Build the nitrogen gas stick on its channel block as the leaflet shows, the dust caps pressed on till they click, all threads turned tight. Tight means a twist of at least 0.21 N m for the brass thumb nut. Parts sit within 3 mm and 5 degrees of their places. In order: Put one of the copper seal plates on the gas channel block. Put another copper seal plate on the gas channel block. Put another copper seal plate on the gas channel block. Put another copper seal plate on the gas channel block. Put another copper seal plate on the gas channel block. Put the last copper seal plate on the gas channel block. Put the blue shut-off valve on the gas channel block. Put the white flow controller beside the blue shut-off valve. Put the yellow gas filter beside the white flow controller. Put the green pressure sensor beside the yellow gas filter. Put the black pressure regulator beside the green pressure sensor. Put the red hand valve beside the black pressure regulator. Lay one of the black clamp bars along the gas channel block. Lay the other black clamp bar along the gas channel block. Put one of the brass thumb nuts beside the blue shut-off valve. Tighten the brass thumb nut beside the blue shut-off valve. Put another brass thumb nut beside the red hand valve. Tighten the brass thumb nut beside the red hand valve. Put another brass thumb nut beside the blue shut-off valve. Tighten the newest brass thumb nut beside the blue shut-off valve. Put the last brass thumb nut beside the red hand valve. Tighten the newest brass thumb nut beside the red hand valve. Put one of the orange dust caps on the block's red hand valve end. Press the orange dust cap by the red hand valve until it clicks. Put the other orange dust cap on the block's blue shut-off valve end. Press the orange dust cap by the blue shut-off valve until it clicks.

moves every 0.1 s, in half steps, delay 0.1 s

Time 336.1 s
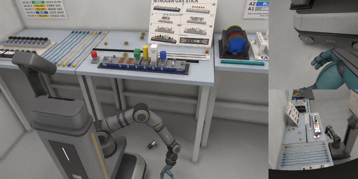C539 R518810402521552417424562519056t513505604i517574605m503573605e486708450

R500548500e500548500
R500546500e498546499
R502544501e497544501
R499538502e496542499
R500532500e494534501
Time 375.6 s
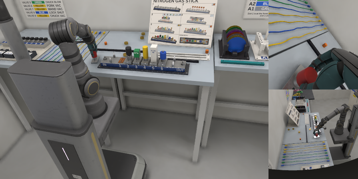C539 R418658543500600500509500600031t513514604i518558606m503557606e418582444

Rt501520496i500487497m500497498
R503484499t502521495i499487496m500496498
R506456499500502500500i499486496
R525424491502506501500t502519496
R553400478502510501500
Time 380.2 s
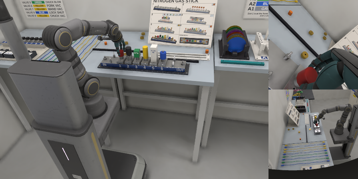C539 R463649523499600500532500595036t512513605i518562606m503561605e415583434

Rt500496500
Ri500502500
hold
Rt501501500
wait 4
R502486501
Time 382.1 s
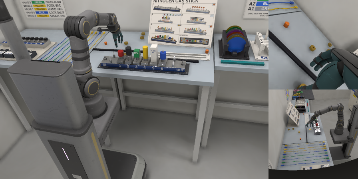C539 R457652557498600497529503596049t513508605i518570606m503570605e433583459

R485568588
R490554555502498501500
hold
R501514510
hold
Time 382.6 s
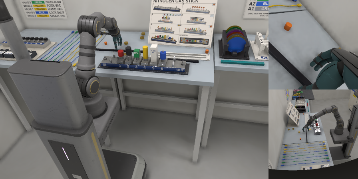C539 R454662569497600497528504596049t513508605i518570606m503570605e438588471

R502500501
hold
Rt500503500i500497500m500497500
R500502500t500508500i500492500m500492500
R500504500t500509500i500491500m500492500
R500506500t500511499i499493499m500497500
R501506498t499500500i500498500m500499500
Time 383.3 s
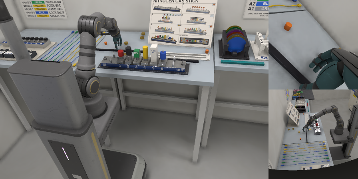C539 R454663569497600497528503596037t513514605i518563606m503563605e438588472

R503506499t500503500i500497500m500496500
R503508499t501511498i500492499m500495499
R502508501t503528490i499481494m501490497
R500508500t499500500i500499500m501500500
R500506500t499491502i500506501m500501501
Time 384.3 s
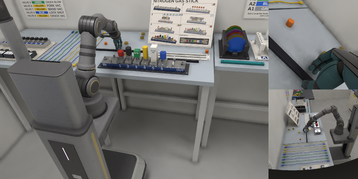C539 R455667569497600497528503596025t513521604i517558605m503558605e439589473

hold
hold
hold
Rt500506500i500495500m500496500
hold
R501504498t500506500m500496500
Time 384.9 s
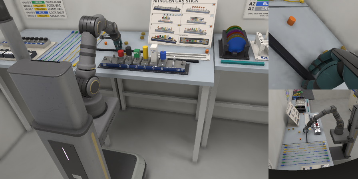C539 R455669569497600498528503596020t513523605i517556605m503556605e439590473

Ri500494500m500496500
Rt500499500m500496500
Ri500494500m500496501
Ri500493499m500495500
Ri500493500m500495500
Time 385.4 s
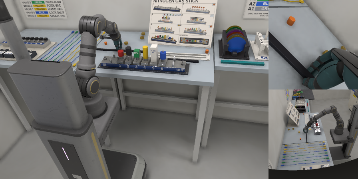C539 R455668569497600498528503596013t513525605i517551606m503551605e439589473

Ri500499500m500494500
Rt500506499i500497499m500500499
Rt501512497i500495497m500500498
Rt501514496i500494497m500499498
R508496491
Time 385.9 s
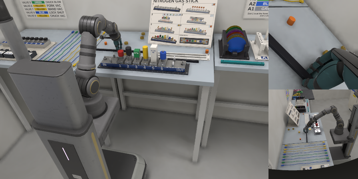C539 R455669569497600498528503596011t513525605i518547606m503548605e439589473

R523480477497500501500i500492498m500496499
R545464458t501510497
R565452438494500501500i499491497
R580452423
R587456416493500503500
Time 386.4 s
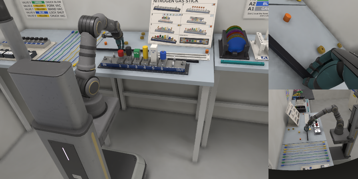C539 R460664563497600497528504596010t513526604i518548606m503548605e440587468

R591456414493500503500
R591458414
R591456414494500501500
R590458415494500501500
R590456415493500503500
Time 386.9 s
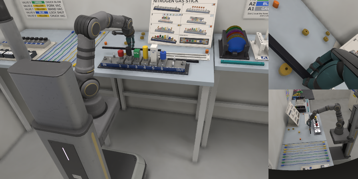C539 R479655546496600493528508596010t513525604i518547606m503548605e439584458

R588458414493500503500
R574470414
R547490418
R521506435497500501500
R507508461
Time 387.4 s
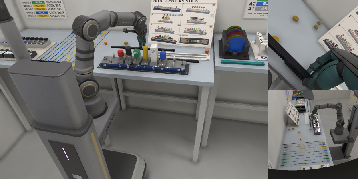C539 R495648528494599489528512595010t513525604i518547606m503548605e439583453

hold
hold
R500500500
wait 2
R498500499
R498502496498502499500
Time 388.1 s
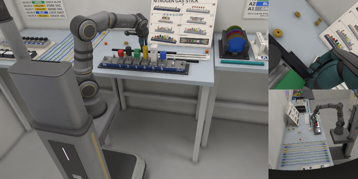C539 R496650523494599489528513595010t513525604i518547606m503548605e437583452

R499504494
R499504494
R501502496
R499500497
hold
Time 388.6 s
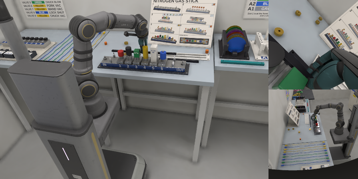C539 R495650522495599488529513595010t513525604i518547606m503548605e436582451

hold
hold
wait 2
R502500501501500498500
R502502501
R500504500
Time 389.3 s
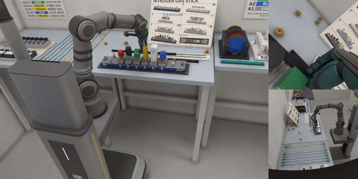C539 R495650522495599488529513595010t513525604i518547606m503548605e436582451

R500506500
R500506500
R502508501
R502508501
R500510500
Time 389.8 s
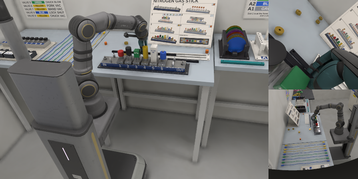C539 R495652522495599488529512595010t513525604i518547606m503548605e436582451

R500510500
R500512500
R502512501
R500512500
R499512502
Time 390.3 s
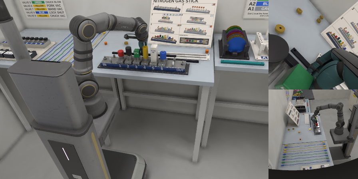C539 R495654522495599488529512595010t513525605i518547606m503548605e437582452

R499512502
R501510503
hold
hold
hold
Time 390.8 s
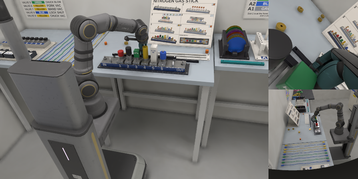C539 R495657522495599488529512595010t513525605i518547606m503548605e437583452

R500500500t500509498i499495498m501498499
Rt500503499i500498499m500499499
Rt500499500i500501500m500501500
Rt500499500i500501500
Rt500498500i500502500m500502500
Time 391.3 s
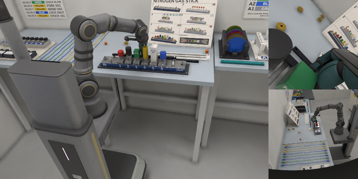C539 R495657522495599489529512595012t512523605i518548606m503549605e437583452

Rt500498500i500502500m500503500
Rt501497500i500503500m500504500
Rt501497500
Rt501497500
hold
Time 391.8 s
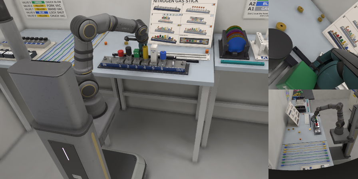C539 R495657522495599488529512595019t513520605i518551606m503552605e437583452

hold
Rt500499499
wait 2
R501498503t500501500
R501482506
R502464511
R508444527
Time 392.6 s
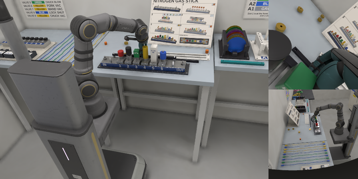C539 R495655522495599489529512595020t513519604i518552606m503553605e437583452

R512434539i500501500m500501500
R512436537t500503501i500503500m500502500
R507444522t500504501
R503462507t500504500
R502480501
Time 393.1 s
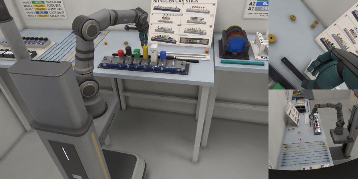C539 R497643528495599488529513595020t513522605i518554606m503555605e439583453

hold
hold
hold
R500496500
R500484500e502484497
R500466500e502466497
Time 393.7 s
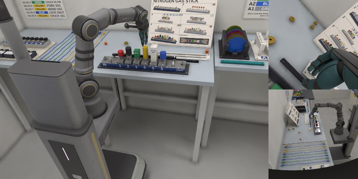C539 R497641528495599488529512595018t513524604i518555606m503555605e439583453

R502446501e501450498
R502434501e500444500
R502434501e500444500
R500440500e500444500
R500444500e500446500
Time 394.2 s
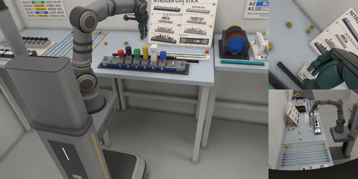C539 R497630528495599489529512595018t513524604i518555606m503555605e439574453

R500450500e500446500
R502462501e502448501
hold
hold
hold
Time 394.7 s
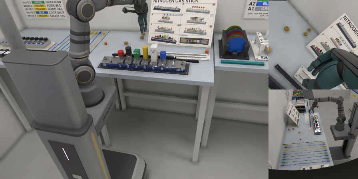C539 R497622528495599488529512595018t513524604i518555606m503555605e439563453

R500498500
hold
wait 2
B506502500
B518508499
B534515498
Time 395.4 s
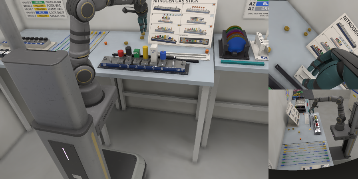C539 R497622528495599489529512595018t513524604i518555606m503555605e439563454

B544519498
B547520498
B541518498
B529512499
hold
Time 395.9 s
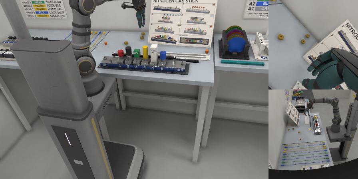C539 R495622549495599488529513595018t513524604i518555606m503555605e436563474

hold
hold
hold
hold
hold
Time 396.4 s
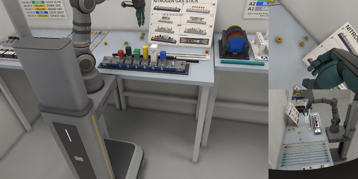C539 R495622552495599489529512595018t513524604i518555606m503555605e436563478

hold
R508506496500516500500t500496500i500503500m500503500
R514516490500534500500
R523526484501556498500
R528532480503572499500
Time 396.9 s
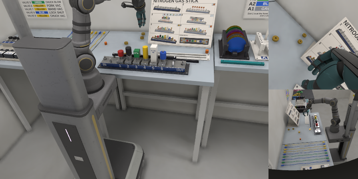C539 R496623551494599489539512591024t513521604i518557606m503557605e436563478

R530534477503580499500
R533534476503582499500
R533536476502582497500
R533536476502584497500
R533538476502584497500
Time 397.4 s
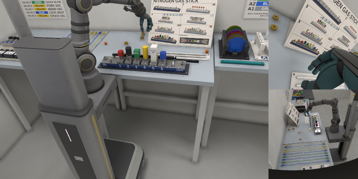C539 R502630546490599495582511556025t513520604i518558606m503558605e433562477

R533536476501584498500
R533536476499584497500
R531536475499584497500
R530536477499584497500
R531536475501584496500
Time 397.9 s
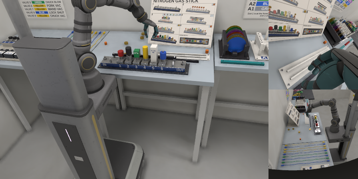C539 R509638541491600501600509500025t513520604i518558606m503558605e437564481

R532536478499584497500
R533536476499584497500
R532536478499584497500
R530538477499582497500
R531538475498582496500e552544544
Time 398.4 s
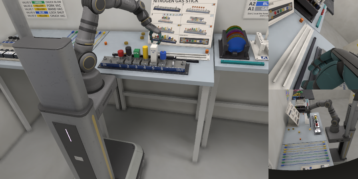C539 R515646536495600506582508443025t513520604i518558606m503558605e445569490

R531538475497582498500
R530536477498584499500
R530536477498584499500
R530536477498582499500
R530538477497582501500
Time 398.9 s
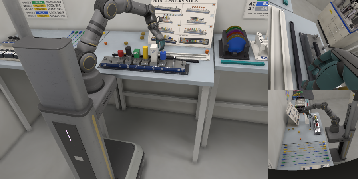C539 R522653531500600506535506407025t513520604i518558606m503558605e456579499

R530538477497582501500
R530536477497580501500
R528530480497570501500
R520524484498556499500
R514516490498534499500
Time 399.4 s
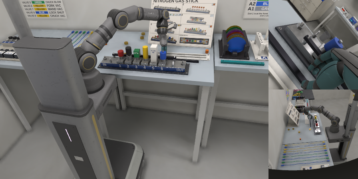C539 R528661526502600503480504402025t513520604i518558606m503558605e467595505

hold
hold
hold
hold
R498510499
R499522497
